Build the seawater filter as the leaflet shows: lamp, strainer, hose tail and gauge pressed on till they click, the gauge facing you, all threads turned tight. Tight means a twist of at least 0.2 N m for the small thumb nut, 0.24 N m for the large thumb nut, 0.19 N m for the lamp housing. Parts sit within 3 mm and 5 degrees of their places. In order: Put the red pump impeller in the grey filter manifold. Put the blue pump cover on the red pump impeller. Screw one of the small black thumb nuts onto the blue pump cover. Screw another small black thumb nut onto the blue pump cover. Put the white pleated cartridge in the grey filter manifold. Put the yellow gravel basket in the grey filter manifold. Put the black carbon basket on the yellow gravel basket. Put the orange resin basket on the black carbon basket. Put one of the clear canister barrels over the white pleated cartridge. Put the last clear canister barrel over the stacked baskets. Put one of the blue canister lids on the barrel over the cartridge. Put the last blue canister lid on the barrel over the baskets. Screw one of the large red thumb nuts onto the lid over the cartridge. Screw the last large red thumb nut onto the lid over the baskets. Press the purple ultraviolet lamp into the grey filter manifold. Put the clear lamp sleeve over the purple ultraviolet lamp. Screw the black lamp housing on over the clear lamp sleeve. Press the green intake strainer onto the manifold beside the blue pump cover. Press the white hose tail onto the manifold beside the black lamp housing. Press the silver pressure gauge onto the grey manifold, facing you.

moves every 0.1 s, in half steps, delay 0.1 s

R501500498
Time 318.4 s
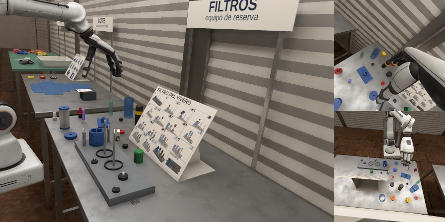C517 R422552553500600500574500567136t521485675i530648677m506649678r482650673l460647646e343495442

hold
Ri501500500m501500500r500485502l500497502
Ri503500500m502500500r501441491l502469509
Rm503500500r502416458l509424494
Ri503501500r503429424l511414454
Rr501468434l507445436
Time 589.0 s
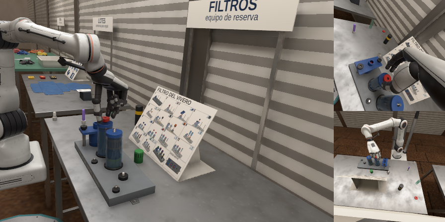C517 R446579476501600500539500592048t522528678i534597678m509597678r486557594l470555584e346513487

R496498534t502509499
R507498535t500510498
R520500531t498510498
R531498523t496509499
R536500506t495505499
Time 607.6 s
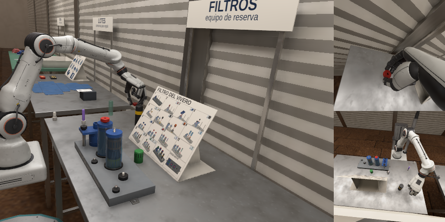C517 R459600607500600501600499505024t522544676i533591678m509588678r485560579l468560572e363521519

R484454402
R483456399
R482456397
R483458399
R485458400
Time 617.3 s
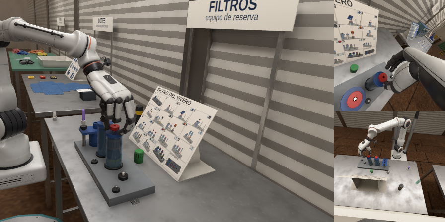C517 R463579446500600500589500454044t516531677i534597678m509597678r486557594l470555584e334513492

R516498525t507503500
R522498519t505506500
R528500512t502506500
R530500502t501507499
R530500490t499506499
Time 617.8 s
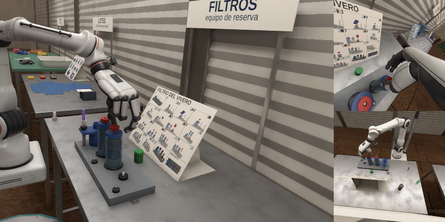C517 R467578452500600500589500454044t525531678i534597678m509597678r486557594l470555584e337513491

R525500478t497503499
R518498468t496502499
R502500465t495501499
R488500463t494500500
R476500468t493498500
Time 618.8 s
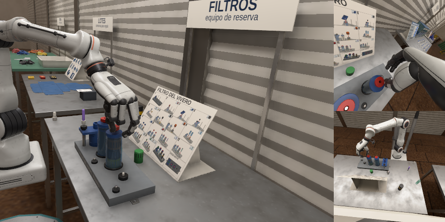C517 R466578442500600500589500454036t516540676i534597678m509597678r486557594l470555584e338513491

R489500532t505493501
R499500533t507497501
R508500531t507500500
R515498527t507503500
R524498519t506506499
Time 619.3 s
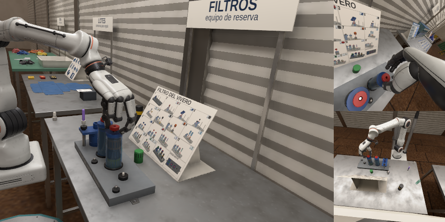C517 R463579449500600500589500454047t519528678i534597678m509597678r486557594l470555584e334513492

R528498512t504507499
R530502502t501507499
R531500492t499507499
R524500480t498505499
R515498469t497504499
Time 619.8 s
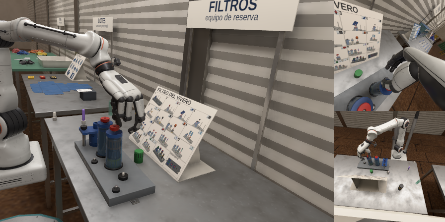C517 R471579452500600500589500454041t525535677i534597678m509597678r486557594l470555584e340513490

R502500463t496502500
R488500461t494501500
R476498468t493499500
R466500480t494496501
R462500495t495494501
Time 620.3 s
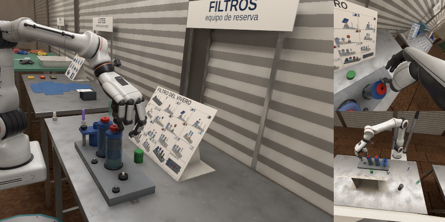C517 R471578443500600500589500454034t523542676i534597678m509597678r486557594l470555584e343513489

R462500508t497492502
R469500520t500491502
R477500529t502490502
R486500527t505492501
Rt507494501
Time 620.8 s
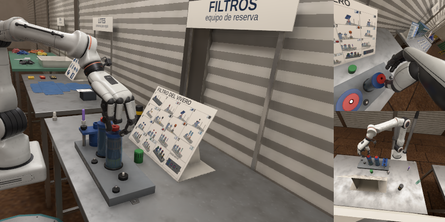C517 R463578445501600500589499454040t514536677i534597678m509597678r486557594l470555584e335513492

Rt508498500
Rt507501500
Rt506503499
R502498509t505505499
R505498520t505506499
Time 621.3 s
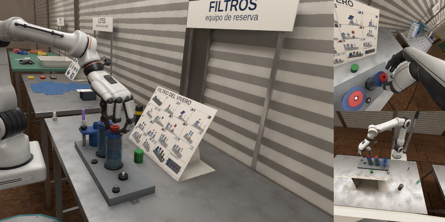C517 R463579446500600500589500454046t520529677i534597678m509597678r486557594l470555584e334513492

R509498527t505507499
R515498527t505509499
R521498521t504510499
R527498514t502510499
R530500504t501510499
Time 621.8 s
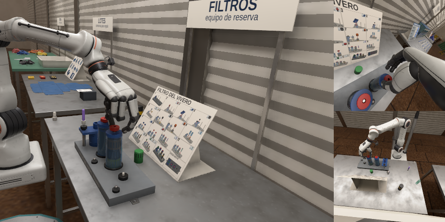C517 R465578452500600500589500454044t524531677i534597678m509597678r486557594l470555584e335513492

R531500492t499509499
R526500481t497505499
R518498472t496497500
R505498468t497495501
R493498467t498495501
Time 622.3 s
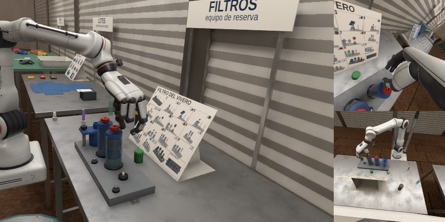C517 R473579449499600500589501454034t523541676i534597678m509597678r486557594l470555584e343513489

R478500469t497495501
R467500478t496494501
R461502491t496492501
R461500505t496489501
R467500520t499488501
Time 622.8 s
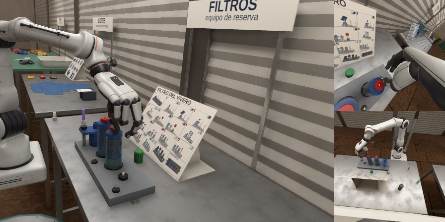C517 R468578442500600500589500454033t520542676i534597678m509597678r486557594l470555584e340513490

R477500531t501489502
R486500534t504491502
R496500534t506496501
R508500531t506500500
R513500527t504503500
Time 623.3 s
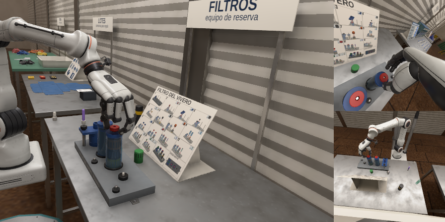C517 R463578448500600500589500454048t519528677i534597678m509597678r486557594l470555584e334513492

R519500520t503505500
R525500513t502507500
R530500504t501506499
R531500492t500507499
R526498481t499506499
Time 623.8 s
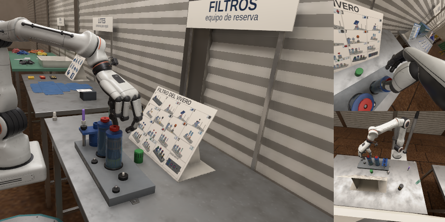C517 R469579453500600500589500454044t524532678i534597678m509597678r486557594l470555584e338513491

R519500470t498505499
R506500464t496504499
R490500462t494503499
R476500466t493500500
R467498478t496497500
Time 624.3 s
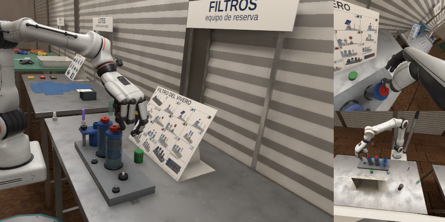C517 R473578445500600500589500454035t523540676i534597678m509597678r486557594l470555584e343513489

R463500491t497495501
R463500506t498492501
R468500518t500490502
R477500529t502489502
R486500534t504490502
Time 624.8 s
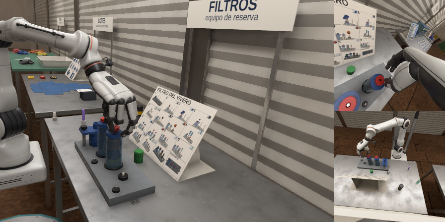C517 R465578443501600500589499454035t517541675i534597678m509597678r486557594l470555584e336513492

R496500534t507493502
R508500531t508498501
R515500527t507502500
R521500523t506505500
R527498514t504507499
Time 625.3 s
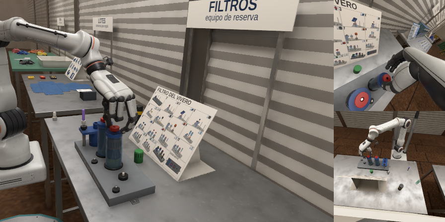C517 R464579451500600500589500454048t521528678i534597678m509597678r486557594l470555584e334513492

R530500504t501506499
R531500494t499507499
R526500482
R516498471t498504499
R506500464t497502499
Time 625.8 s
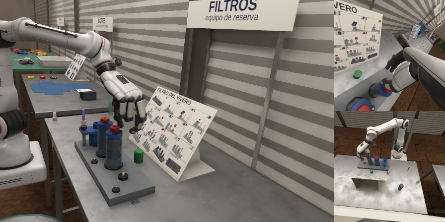C517 R472578451500600500589500454039t525536677i534597678m509597678r486557594l470555584e341513490

R492498462t494501499
R478498467t493499500
R467498478t495497501
R463500491t496495501
R461500505t496491502
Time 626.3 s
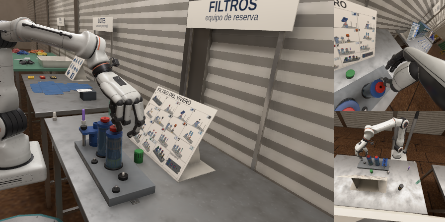C517 R470578442500600500589500454032t522544675i534597678m509597678r486557594l470555584e342513490

R467500520t499490502
R477500529t501490502
R481500536t504491502
R480504542t506494501
R481502538t507497500
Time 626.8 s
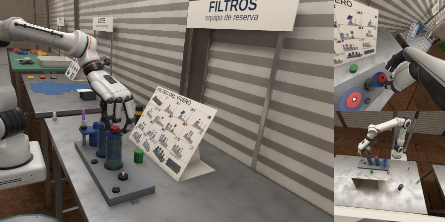C517 R462578446500600500589500454043t515533677i534597678m509597678r486557594l470555584e334513492

R488500520t503502499
Rt501504499
R500502500t500505500
Rt499505500i500496500m500495500
Rt499505500
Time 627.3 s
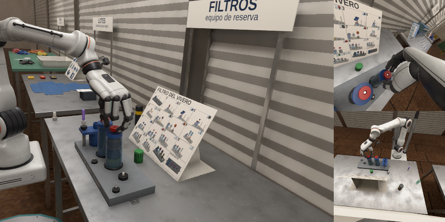C517 R460579451500600500589500454041t522534677i534597678m509597678r486557594l470555584e330513493

Rt500505500m500495500
Rt500505500i500496500m500495500
Rt500504500m499500500
Rt500505500i500496501
Rt500504500i500501500m500501499
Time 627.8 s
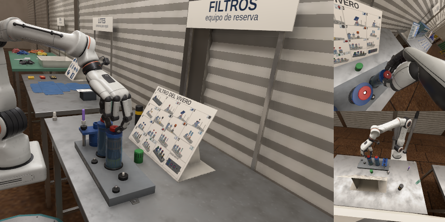C517 R460579451500600500589500454029t522542677i534591678m509592679r486557594l470555584e330513493

Rt500503499i499498499m500497499
Rt501513496i498493497m500491497r500500497l501501498
Rt502523492i498487496m499487495r500500496l501501496
Rt502519494i499489497m500490496r500500496
Rr500500496l501501496
Rr500500496l501501497
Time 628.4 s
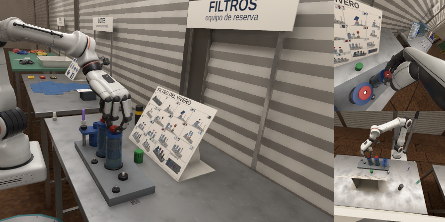C517 R460579451500600500589500454024t521545676i534590677m508591677r486557590l470556581e330513493

Rr500500496l501501497
Rr500501496l500501497
R499498502500506500500
R499498502500522500500r499501496l500501497
R499498502500534500500
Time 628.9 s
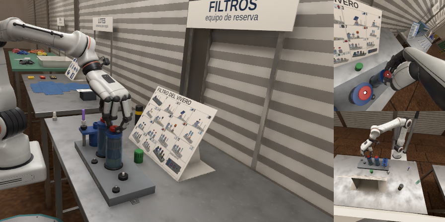C517 R460579451500600500588500452024t521545676i534590677m509591677r487558584l470558576e330513493

R499498502500538500500t502521493i498489497m499489496r499501497l500501497
R499498502500538500500t503524492i497487496m499487495r500502498
R501498502499540502500t503527491i497486496m499486495l500501499
R501498502499538502500t503526491r500502499
R499498502499538502500r499502499
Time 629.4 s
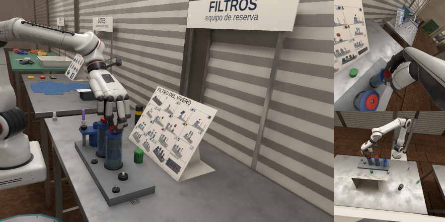C517 R460579451501600500566500425024t521545676i534590678m509591677r486559580l469559573e332513491

R499498502499538502500
R499498502499538502500
R499498502499538502500
R499498502499540502500
R499498502501540502500
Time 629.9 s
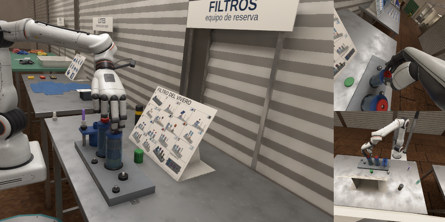C517 R461579452501600500536499407023t521546676i534590678m508591678r485561580l469560572e340513490

R499498502501538502500
R499498502501538502500
R499498502499538502500
R499498502499538502500
R499498502502538501500
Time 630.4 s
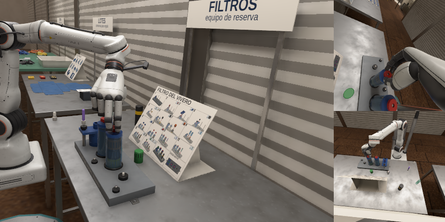C517 R461579451501600499500499400023t521546676i534590678m509591678r485561580l469560572e352513490

R499498502502538501500t504523493i498487496m500487495
R498498501501540502500t505526491i498485495m500485494
R498498501501540502500
R498498501501538502500m499485494
R498498501502538501500i497486496
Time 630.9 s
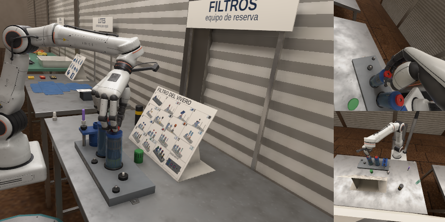C517 R461579451501600499464500407023t520546676i535589678m510591678r485561580l469560572e365516489

R498498501502538501500
R498498501501530502500
R498498501501516502500t508526492
hold
hold
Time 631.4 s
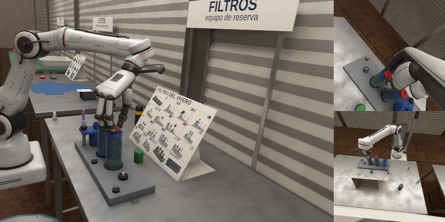C517 R462579451500600499440499420023t518546676i535588678m509592678r485561580l469560572e374519488

R498498501500500500500t510526491i497488496
hold
hold
hold
R498498501500500500500
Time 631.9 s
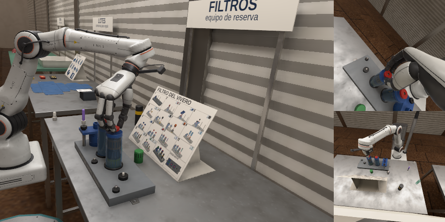C517 R462579451500600499440499420023t519546676i534588678m509592678r485561580l469560572e374519488

hold
R498498501
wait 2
Rt503512497i499494498m499492497r501500500l499500500
Rt499500500i500500501m500499500
Rt500499500i500501500m500501500
Rt500499500i500502500m500502500
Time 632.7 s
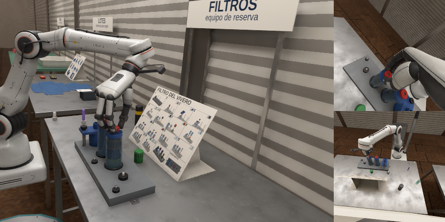C517 R462579451500600499440499420024t523545676i534589678m509593678r486561580l468560572e375519488

Rt500498499i500502499r499500500l501500500
Rt500498500i500502500m500502500
Rt499493500i499506500m500505500r499499502l501500502
Rt499493501r500497509l502497505
Rm500501500r500499507l502496509
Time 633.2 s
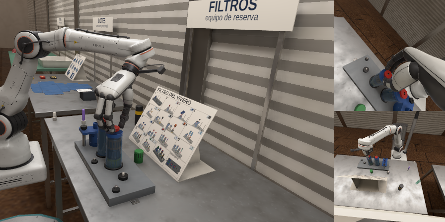C517 R462579451500600499440499420034t522540676i534594678m509597678r486560581l468560574e375519488

Rr500499504l501498505
Rt500499500r500500503
Rt500499500l500500502
Rr500500503
Rr500500503l500500502
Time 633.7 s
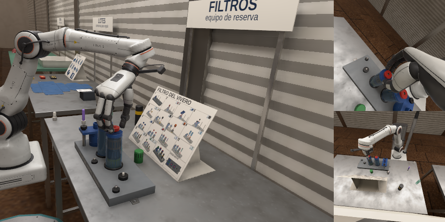C517 R462579451500600499440499420039t521536676i533597678m509597678r486558589l469556581e375519488

Rr500500503l501500502
Rl501500502
Rr500499502
R496498499500502500500l500499501
hold
hold
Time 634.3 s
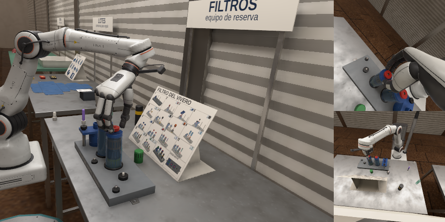C517 R461579451500600499440499420039t521536676i533597678m509597678r486558593l470556584e375519488

hold
R495502505502484499500
R494504507504466499500
R492500506502440499500
R495498503501418498500
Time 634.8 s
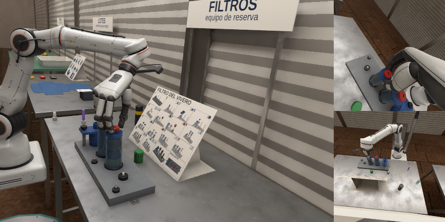C517 R461580452500600501455501411040t521536676i533597678m509597678r486557594l469555584e370518488

R494496500501410498500
R496496501501404498500
R496496501499414496500
R496496501500436494500
R498496501499460496500t500504500i500497500m500495499
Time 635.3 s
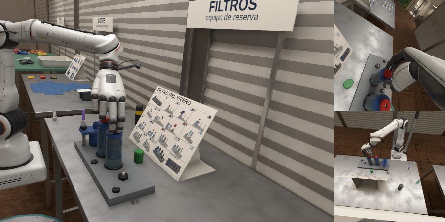C517 R460580452498600501533502406040t521536676i533597678m509597678r486557594l469555584e345513490

R498498499i500496500m500494499
Rt500504500i500496500
R498498499501500498500t500503500i500501500m500501500
Rt500503500
Rt500503500m500501500
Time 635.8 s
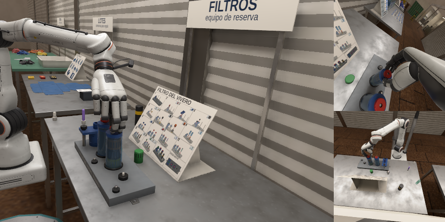C517 R460579452499600501545501411032t522541676i534595678m509594678r486557594l469555584e339513490

R499500502t500503500
Rt499503500
Rt499503500
Rt500503500
Rt500503500
Rt500503500
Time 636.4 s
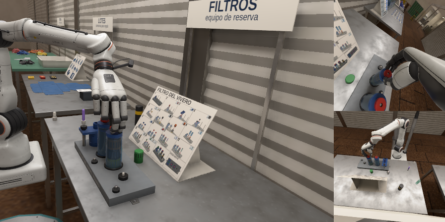C517 R460579452499600501545501411028t521547676i534596678m509595678r486557594l469555584e338513490

Rt500501499i500498499m500498499
Rt501509497i499494499m500494498r500500497l501501497
Rt502515495i499492498m500491497r500500496l501501496
Rt502517495i499491498m500491497r500500496
Rt502518494m500491497r500500496l501501496
Rr500500496
Rr500501496l501501497
